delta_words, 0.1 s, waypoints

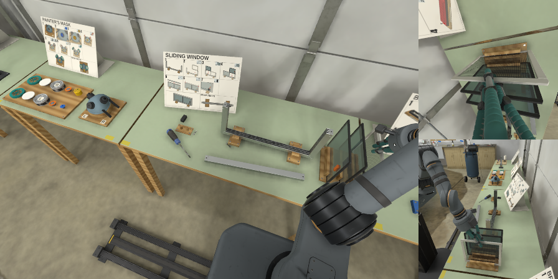R 667 682 430, 16 91 39, 21 36 -91, 10. Base. Camera 880, 0 82 57, 100 0 0

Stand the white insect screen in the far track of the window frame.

R up 82 tipaway 0 close 10 B500500500
